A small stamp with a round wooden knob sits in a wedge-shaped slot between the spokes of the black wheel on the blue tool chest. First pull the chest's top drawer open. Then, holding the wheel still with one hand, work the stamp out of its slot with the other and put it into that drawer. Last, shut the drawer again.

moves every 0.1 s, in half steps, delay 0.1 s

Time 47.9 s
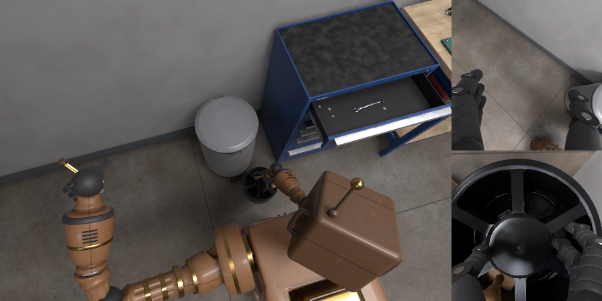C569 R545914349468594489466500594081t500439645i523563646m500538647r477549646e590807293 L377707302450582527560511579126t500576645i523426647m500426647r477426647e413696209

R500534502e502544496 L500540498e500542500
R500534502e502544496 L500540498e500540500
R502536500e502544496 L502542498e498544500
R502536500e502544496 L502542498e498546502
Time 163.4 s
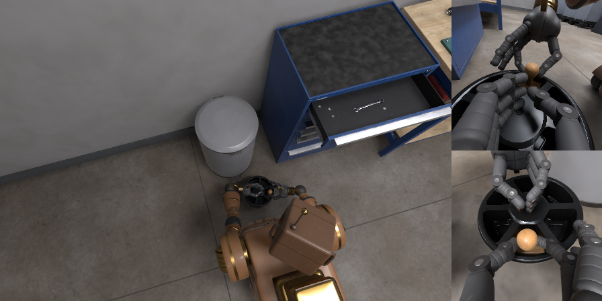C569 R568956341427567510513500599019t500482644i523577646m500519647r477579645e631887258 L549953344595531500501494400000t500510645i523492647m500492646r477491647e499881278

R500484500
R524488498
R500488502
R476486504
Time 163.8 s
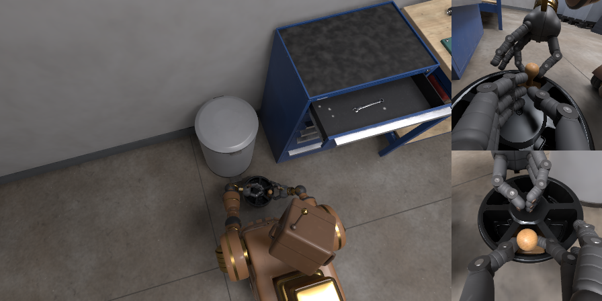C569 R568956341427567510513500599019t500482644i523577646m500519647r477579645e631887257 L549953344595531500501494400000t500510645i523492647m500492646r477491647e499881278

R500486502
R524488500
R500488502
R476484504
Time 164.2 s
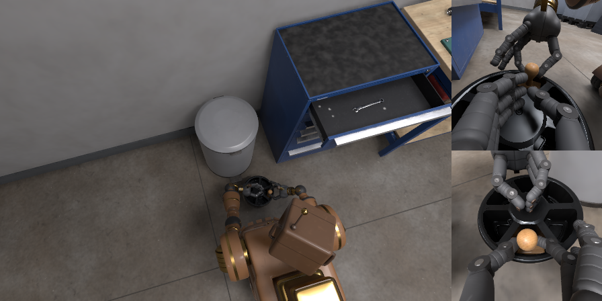C569 R568956341427567510513500599019t500482644i523577646m500519647r477579645e631887258 L549953344595531500501494400000t500510645i523492647m500492646r477491647e499881278

R500486502
R524490500 Lr500488505
R500488500
R476484502
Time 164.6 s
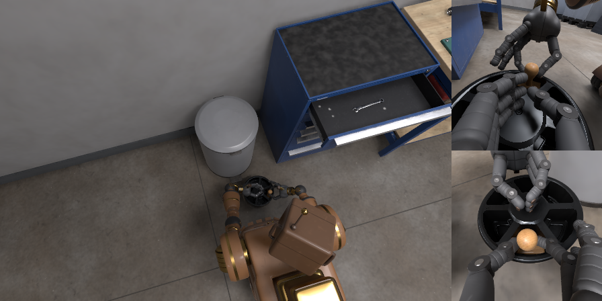C569 R568956341427567510513500599019t500482644i523577646m500519647r477579645e631887257 L549953344595531500501494400000t500510645i523492647m500492646r477491647e499881278

R500484502
R524488500
R500488502
R476486504
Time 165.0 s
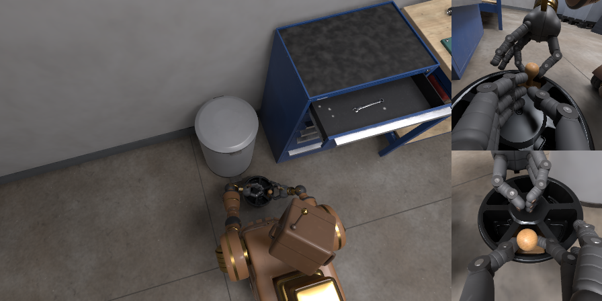C569 R568956341427567510513500599019t500482644i523577646m500519647r477579645e631887257 L549953344595531500501494400000t500510645i523492647m500492646r477491647e499881278

R500486502
R524488498
R500488502
R476486504
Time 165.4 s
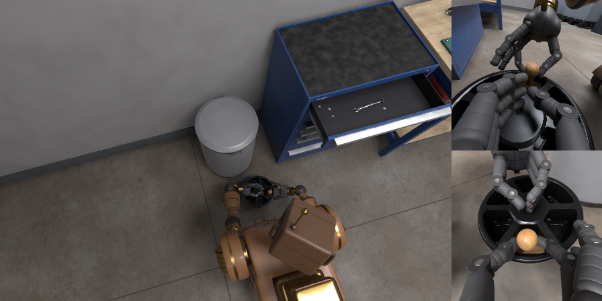C569 R568956341427567510513500599019t500482644i523577646m500519647r477579645e631887257 L549953344595531500501495400000t500510645i523492647m500492646r477491647e499881278

R500486502
R524488498
R500488502
R476486504
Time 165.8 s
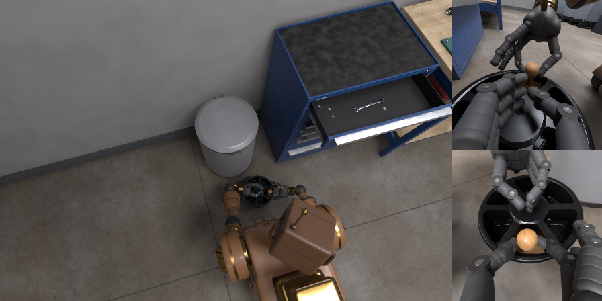C569 R568956341427567510513500599019t500482644i523577646m500519647r477579645e631887257 L549953344595531500501495400000t500510645i523492647m500492646r477491647e499881278

R500486502
R524488498
R500488500
R476486504
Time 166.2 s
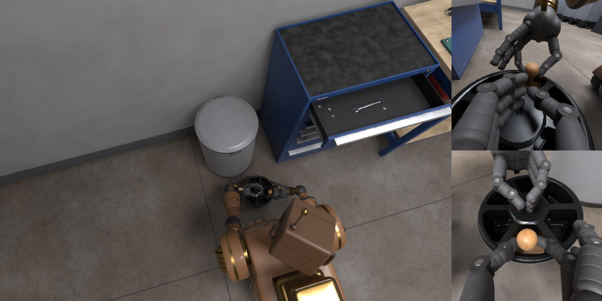C569 R568956341427567510513500599019t500482644i523577646m500519647r477579645e631887257 L549953344595531500501495400000t500510645i523492647m500492646r477491647e499881278

R500486502 Lr500489504
R524488500
R500488500
R476486504
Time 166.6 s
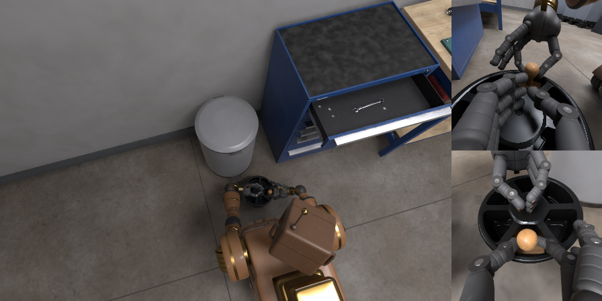C569 R568955341427567510513500599019t500482644i523577646m500519647r477579645e631887257 L549953344595531500501495400000t500510645i523492647m500492646r477491647e499881278

R500486502
R526488500
R502488500 Lr500489505
R476486502
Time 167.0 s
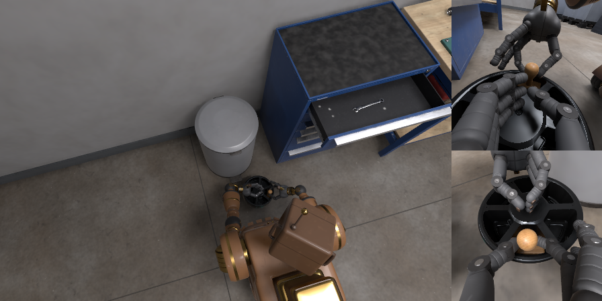C569 R568955341427567510513500599019t500482644i523577646m500519647r477579645e631887257 L549953344595531500501495400000t500510645i523492647m500492646r477491647e499881278

R500486502
R524488500
R500488502
R476486504
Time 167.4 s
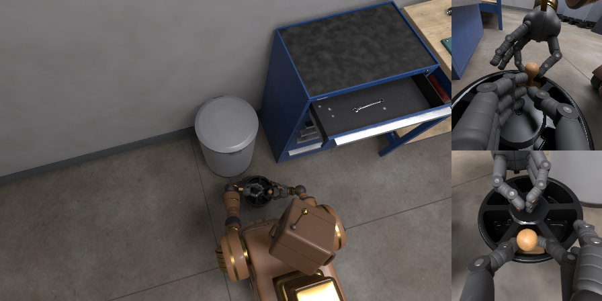C569 R568955341427567510513500599019t500482644i523577646m500519647r477579645e631887257 L549953344595531500501495400000t500510645i523492647m500492646r477491647e499881278

R500486500
R528488498 Lr500489504
R516488500 Lr500489504
R494486502
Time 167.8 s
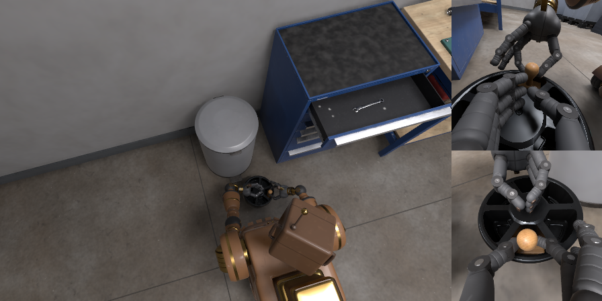C569 R568955341426567510513500599020t500482645i523577646m500519647r477579645e632887257 L549953344595530499501494400000t500510645i523492647m500492646r477491647e499881278

Lr500490503
R496488502
hold
hold
R514490498
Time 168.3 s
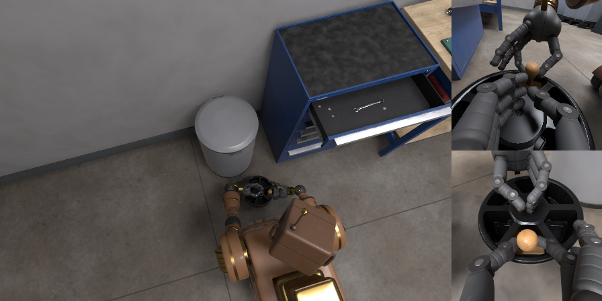C569 R568955341427567510513500599019t500482645i523577646m500519647r477579645e631887257 L549953344595530500501495400000t500510645i523492647m500492646r477492647e498881278

R522490498
R494488502
R466484504 Lr500491503
R494486502
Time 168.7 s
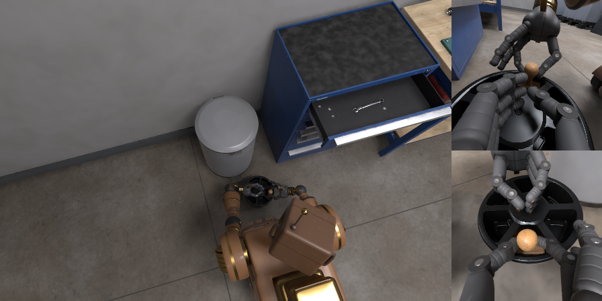C569 R567955341427567510513500599019t500482644i523577646m500519647r477579645e630887257 L548953344595530500501495400000t500510645i523492647m500492646r477492646e498881279

R530490498
R506490500
R472486504
R496484502
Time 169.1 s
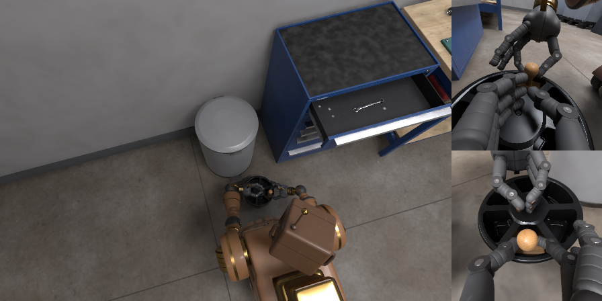C569 R567955341427567510513500599019t500482644i523577646m500519647r477579645e630887257 L548953344595531500501495400000t500510645i523492647m500492646r477492646e498881278

R530488498
R506490500
R472486504
R496486502
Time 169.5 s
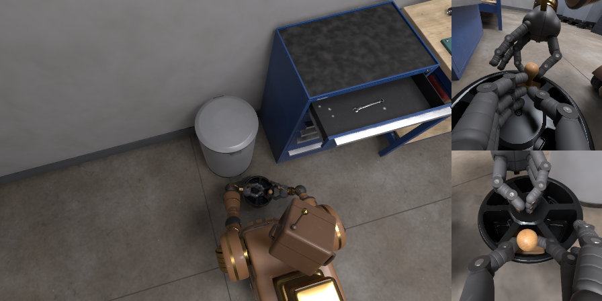C569 R567955341427567510513500599019t500482644i523577646m500519647r477579645e630887257 L548953344595531500501495400000t500510645i523492647m500492646r477492646e498881278

R530488498
R508488500
R474486504
R496486502
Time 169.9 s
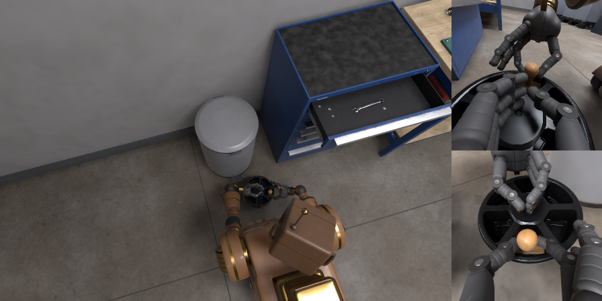C569 R567955341427567510513500599019t500482644i523577646m500519647r477579645e630887257 L548953344595530500501495400000t500510645i523492647m500492646r477492646e498881278

R530488498
R508488500 Lr500490505
R474486504
R496486502
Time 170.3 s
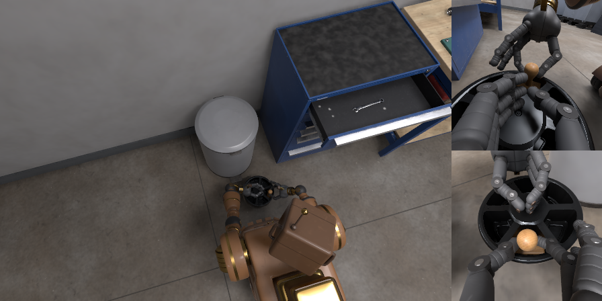C569 R567955341427567510513500599019t500482644i523577646m500519647r477579645e630887257 L548953344595530500501495400000t500510645i523492647m500492646r477492647e498881278

R530488498
R506488500
R472486504
R496486502
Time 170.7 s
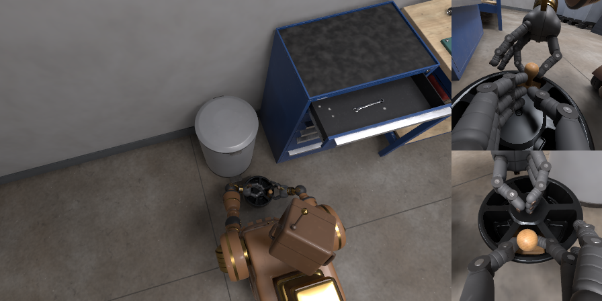C569 R567955341427567510513500599019t500482644i523577646m500519647r477579645e630887257 L548953344595530500501495400000t500510645i523492647m500492646r477492647e498881278

R530488500 Lr500489504
R508488500 Lr500489504
R474486504
R496486502 Lr500490503
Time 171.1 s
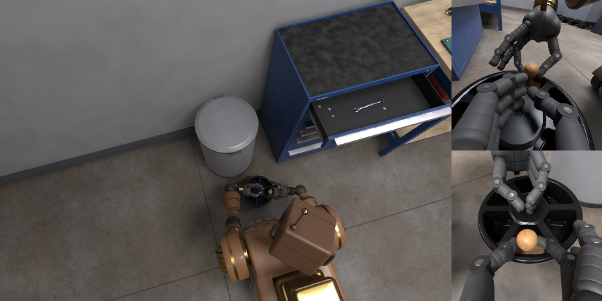C569 R567955341427567510513500599019t500482644i523577646m500519647r477579645e630887257 L549953344595530500501495400000t500510645i523492647m500492646r477492647e498881278

R530488498
R508488500 Lr500489504
R474486504
R498486502
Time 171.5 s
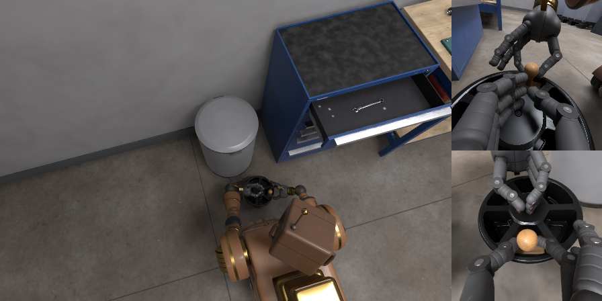C569 R567955341427567510513500599019t500482644i523577646m500519647r477579645e630887257 L549953344595530500501495400000t500510645i523492647m500492646r477492646e498881278

R530490498
R506490500
R474486504
R498484502
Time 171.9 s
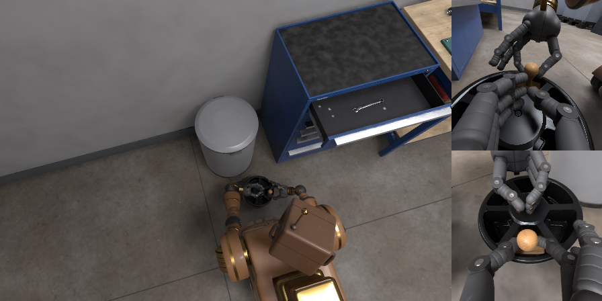C569 R567955341427567510513500599019t500482644i523577646m500519647r477579645e630887257 L548953344595530500501495400000t500510645i523492647m500492646r477491646e498881278

R532488498 Lr500490504
R508490500 Lr500490504
R474486504
R496486502
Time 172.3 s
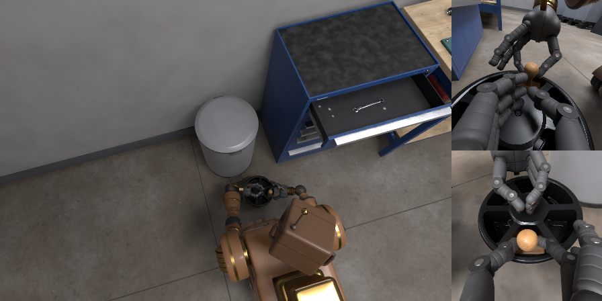C569 R567955341427567510513500599019t500482644i523577646m500519647r477579645e630887257 L549953344595530500501495400000t500510645i523492647m500492646r477491646e498881278

R530488498
R508490500
R474486504 Lr500492504
R496486500
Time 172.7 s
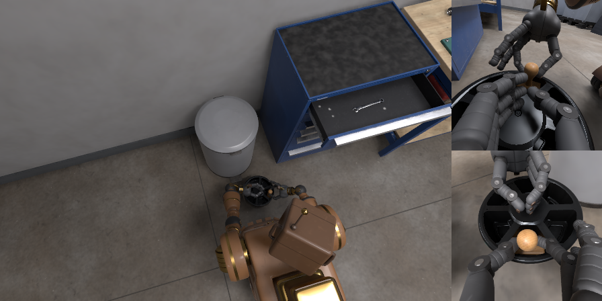C569 R567955341427567510513500599019t500482644i523577646m500519647r477579645e630887257 L549953344595530500501495400000t500510645i523492647m500492646r477491646e498881278

R530488498
R508488500
R474486504
R496486502 Lr500491503
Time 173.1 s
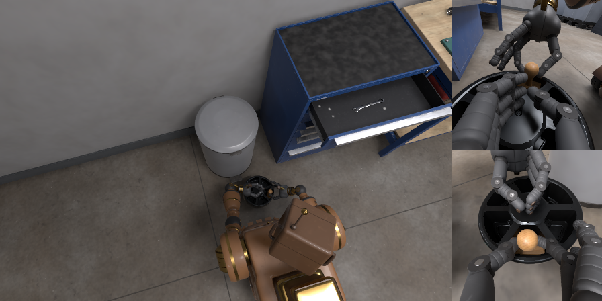C569 R567955341427567510513500599019t500482644i523577646m500519647r477579645e630887257 L548953344595530500501495400000t500510645i523492647m500492646r477492647e498881278

R530488500
R508488500
R474486504
R496486502 Lr500491503
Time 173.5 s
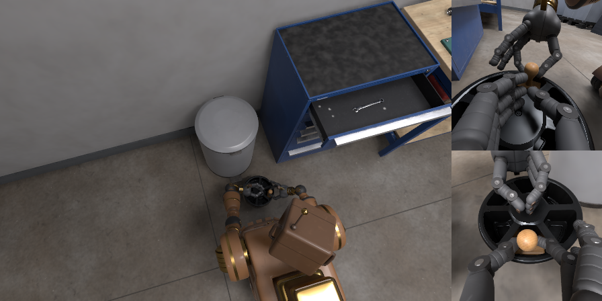C569 R566954341427567510513500599019t500482644i523577646m500519647r477579645e630887257 L548953344595531500502495400000t500510645i523492647m500492646r477492646e498881278

R530490498
R508490500
R474484504
R498484502
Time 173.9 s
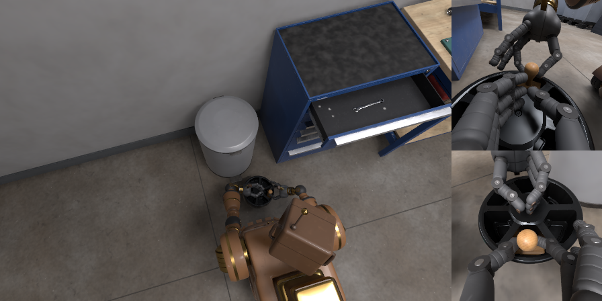C569 R567955341427567510513500599019t500482644i523577646m500519647r477579645e630887257 L549953344595530500501495400000t500510645i523492647m500492646r477492646e498881278

R532490498
R508490500
R474486504
R496484502
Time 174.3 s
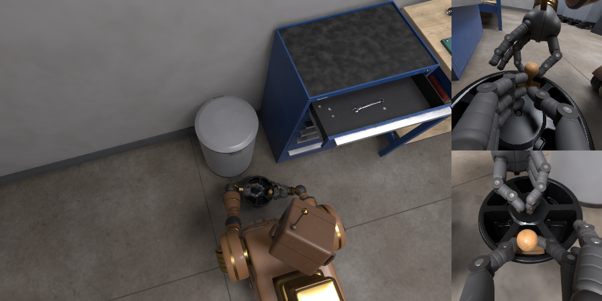C569 R567955341427567510513500599019t500482644i523577646m500519647r477579645e630887257 L549953344595530500501495400000t500510645i523492647m500492646r477492646e498881278

R530488498
R508490500
R474486504
R498486502
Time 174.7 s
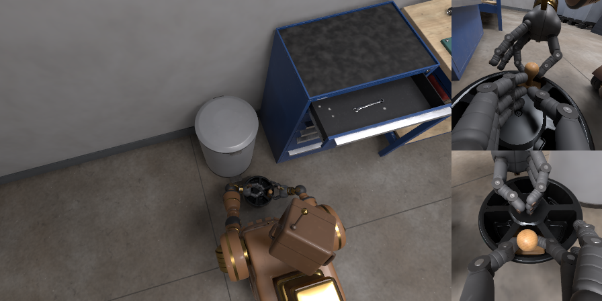C569 R567955341427567510513500599019t500482644i523577646m500519647r477579645e630887257 L549953344595530500501495400000t500510645i523492647m500492646r477492646e498881278

R532488498
R508490500
R474486504
R496486502
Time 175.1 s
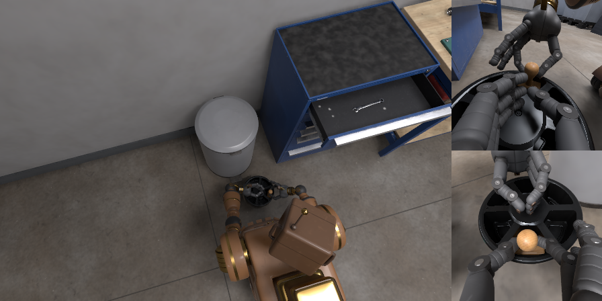C569 R567955341427567510513500599019t500482644i523577646m500519647r477579645e630887257 L549953344595530500501495400000t500510645i523492647m500492646r477492646e498881278

R534488498
R524490498
R498486500
R490486502
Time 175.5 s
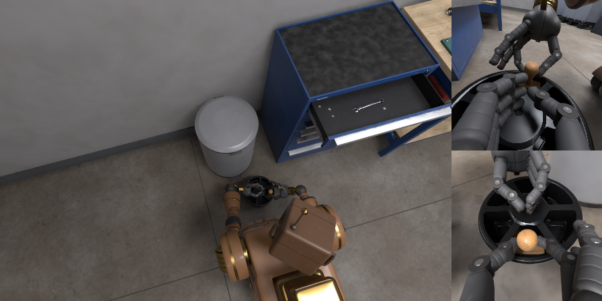C569 R568955341426567510513500599020t500482645i523577646m500519647r477579645e632887257 L549953344595530499501494400000t500510645i523492647m500492646r477491647e499881279

hold
hold
R514490500
R522490498 Lr500492503
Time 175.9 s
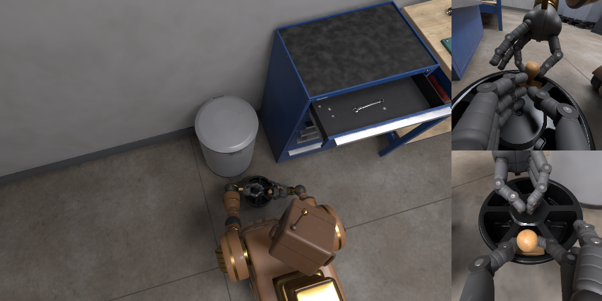C569 R568954341426567510513500599020t500482645i523577646m500519647r477579645e632887257 L549953344595530500501495400000t500510645i523492647m500492646r477491647e499881279

R494488500 Lr500492503
R468484504
R496486502 Lr500492503
R530490500
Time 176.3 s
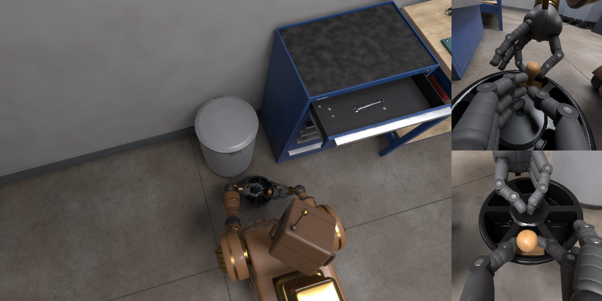C569 R566954341427567510513500599019t500482644i523577646m500519647r477579645e630887257 L548953345595531500502495400000t500510645i523492647m500492646r477493646e498881278

R506490502
R472486504
R496486502
R530490498
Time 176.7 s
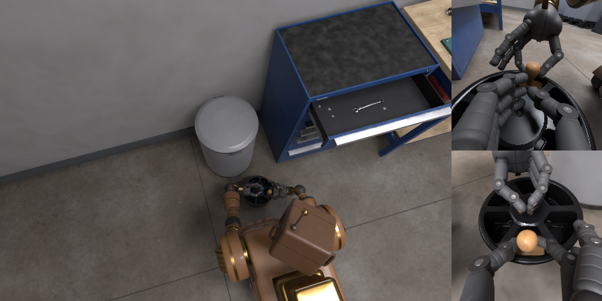C569 R566954341427567510513500599019t500482644i523577646m500519647r477579645e630887257 L548953344595531500502495400000t500510645i523492647m500492646r477493645e498881278

R508490500
R474484504
R496484502
R530490500
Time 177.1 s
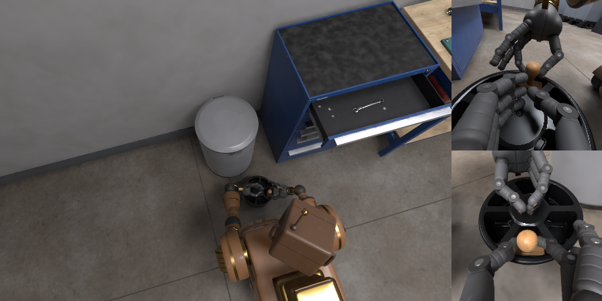C569 R566954341427567510513500599019t500482644i523577646m500519647r477579645e630887257 L548953345595531500502495400000t500510645i523492647m500492646r477493645e498881278

R506490502
R474486504 Lr500492504
R496486502 Lr500492504
R530490498
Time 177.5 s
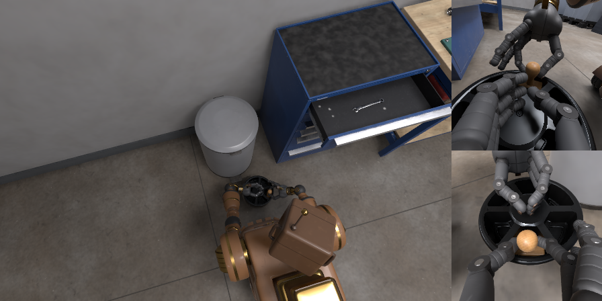C569 R566954341427567510513500599019t500482644i523577646m500519647r477579645e630887257 L548953344595531500502495400000t500510645i523492647m500492646r477493646e498881278

R506488500
R472484504
R496486502
R530490500 Lr500490504
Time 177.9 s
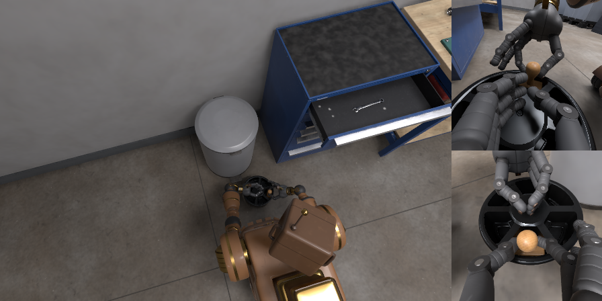C569 R566954341427567510513500599019t500482644i523577646m500519647r477579645e630887257 L548953345595531500502495400000t500510645i523492647m500492646r477493646e498881278

R508488502
R474484504
R496486502
R530490498 Lr500490504
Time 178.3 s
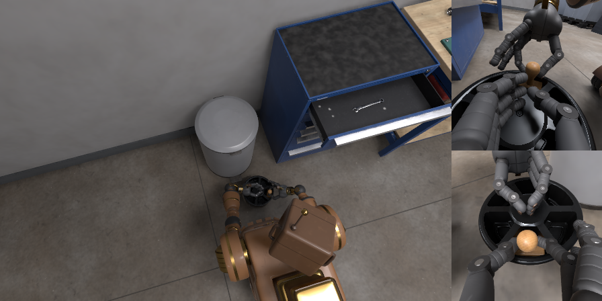C569 R566954341427567510513500599019t500482644i523577646m500519647r477579645e630887257 L548953345595531500502495400000t500510645i523492647m500492646r477493646e498881278

R506490500 Lr500490504
R474486504
R498484502 Lr500491503
R530488498
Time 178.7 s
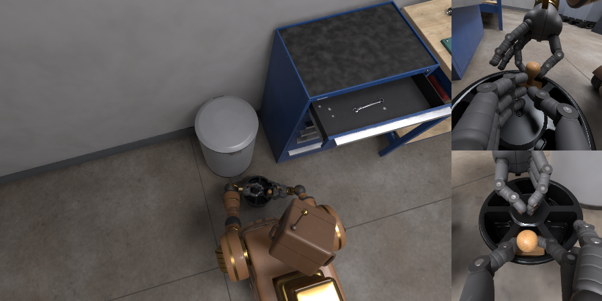C569 R566954341427567510513500599019t500482644i523577646m500519647r477579645e630887257 L548953344595531500502495400000t500510645i523492647m500492646r477493646e498881278

R506490500
R474486504
R498486502
R530490500
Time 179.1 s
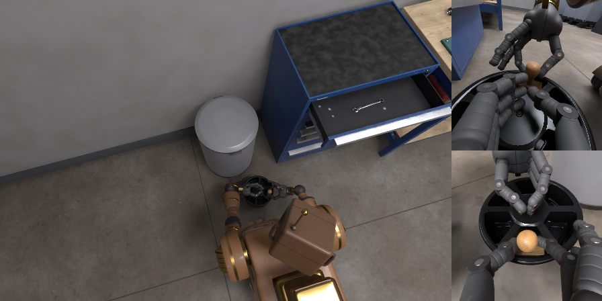C569 R566954341427567510513500599019t500482644i523577646m500519647r477579645e630887257 L548953344595531500502495400000t500510645i523492647m500492646r477493645e498881278

R508490500
R474484504
R498484502
R530490498 Lr500490505
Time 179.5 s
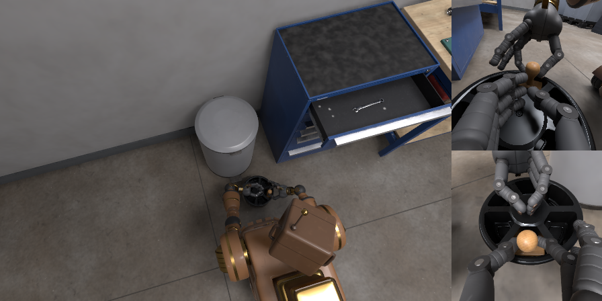C569 R566954341427567510513500599019t500482644i523577646m500519647r477579645e630887257 L548953345595531500502495400000t500510645i523492647m500492646r477492645e498881278

R508490500
R474486504 Lr500492504
R496486502
R530490498
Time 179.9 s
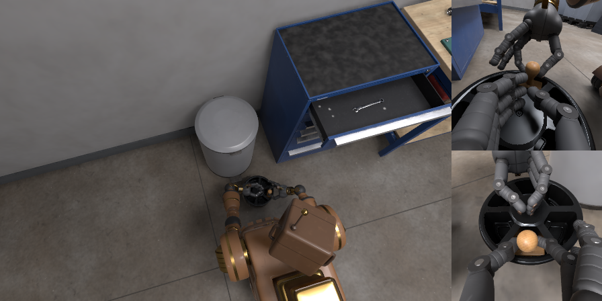C569 R566954341427567510513500599019t500482644i523577646m500519647r477579645e630887257 L548953344595531500502495400000t500510645i523492647m500492646r477492646e498881278

R506490500
R472486504
R496486502 Lr500491503
R530490498
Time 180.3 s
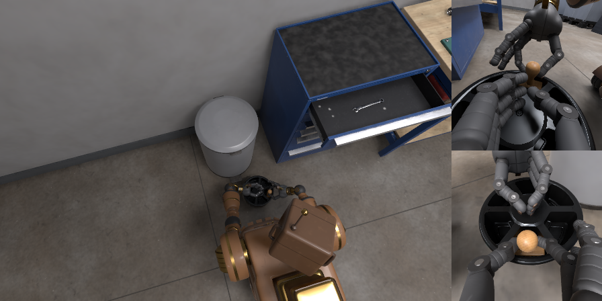C569 R566954341427567510513500599019t500482644i523577646m500519647r477579645e630887257 L548953344595531500502495400000t500510645i523492647m500492646r477493646e498881278

R508490500
R474484504
R496484502
R530490498
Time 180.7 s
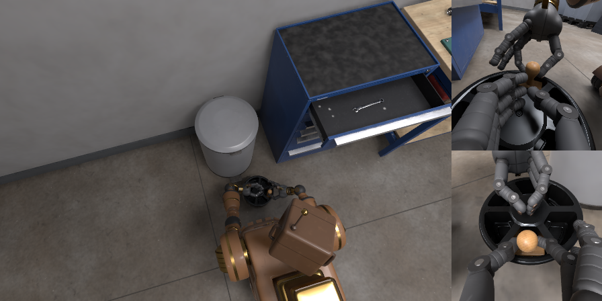C569 R566954341427567510513500599019t500482644i523577646m500519647r477579645e630887257 L548953344595531500502495400000t500510645i523492647m500492646r477493646e498881278

R508490500 Lr500491503
R474486504
R496486502
R532490498
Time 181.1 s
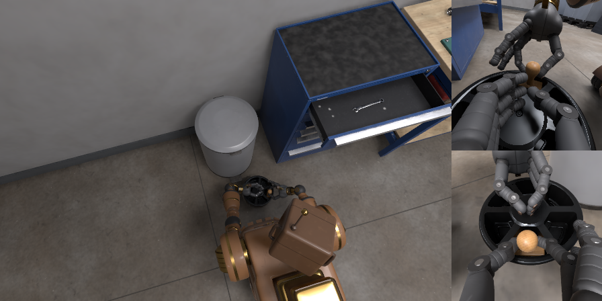C569 R566954341427567510513500599019t500482644i523577646m500519647r477579645e630887257 L548953344595531500502495400000t500510645i523492647m500492646r477492645e498881278

R508490500 Lr500491504
R474486504
R496486502
R532490498 Lr500491504
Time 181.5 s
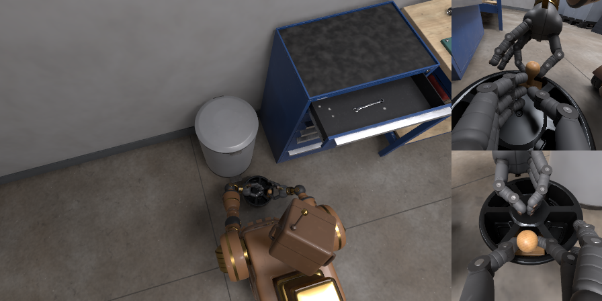C569 R566954341427567510513500599019t500482644i523577646m500519647r477579645e630887257 L548953344595531500502495400000t500510645i523492647m500492646r477492645e498881278

R508490500
R474486504
R496486502
R530490498 Lr500492504
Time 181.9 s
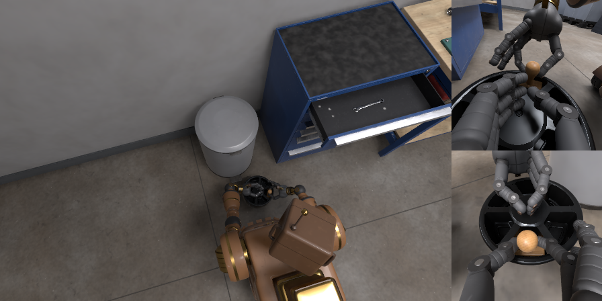C569 R566954341427567510513500599019t500482644i523577646m500519647r477579645e630887257 L548953344595531500502495400000t500510645i523492647m500492646r477492645e498881278

R508490500 Lr500492504
R474486504 Lr500493504
R498486502
R530488498
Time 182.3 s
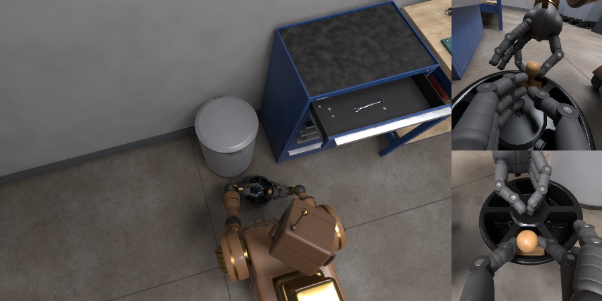C569 R566954341427567510513500599019t500482644i523577646m500519647r477579645e630887257 L548953345595531500502495400000t500510645i523492647m500492646r477492646e498881278

R506490500
R472486504
R498486502 Lr500492503
R534488498
